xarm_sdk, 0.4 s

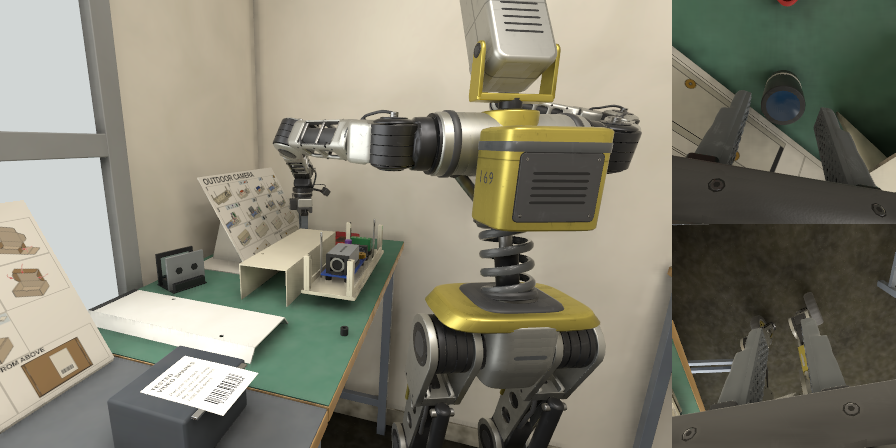R 400 -179 272, 0 0 -100, -21 -98 0, 28. L 544 397 64, 0 -1 -100, -99 -14 0, 52. Base. Camera -635 389 368, 97 -9 -23, -8 -100 2
right.set_servo_cartesian([400.4, -179.3, 272.1, -179.9, 0.2, -12.0])
right.set_gripper_position(218)
left.set_servo_cartesian([544.4, 397.1, 64.1, 179.9, -0.3, -82.2])
left.set_gripper_position(400)
base.move(0.0, 0.0, 0.0)

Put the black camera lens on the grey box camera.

left.set_servo_cartesian([545.3, 397.0, 37.9, 180.0, -0.4, -82.2])
